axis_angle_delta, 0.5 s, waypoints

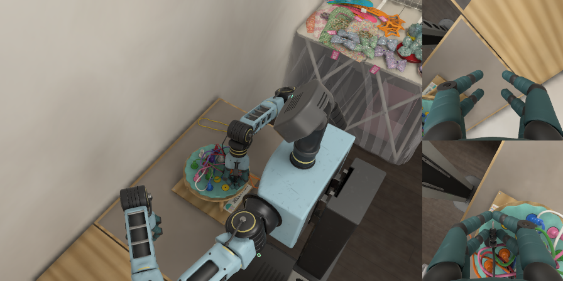R 261 -17 167, -15 27 -95, 87 49 0, 0, tips 19 -7 130, 19 6 131, -19 13 131, -19 -13 131. L 363 337 230, 0 0 -100, 68 73 0, 30, tips 18 23 131, 19 -23 131, -19 -23 131, -19 23 131. Base. Camera -99 628 1360, 36 -50 -79, -81 -59 0

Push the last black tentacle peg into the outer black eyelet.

right position: 0.7 2.9 -2.8; rotation: -0.53 -0.23 -0.82 20.0; thumb: 0.0 0.2 -0.1; index: 0.0 -0.3 -0.1; middle: 0.0 -0.7 -0.2; ring: 0.0 0.7 -0.2
left position: 0.0 0.0 0.0; thumb: 0.0 0.0 0.0; index: 0.0 0.0 0.0; middle: 0.0 0.0 0.0; ring: 0.0 0.0 0.0
base: 0.0 0.0 0.0
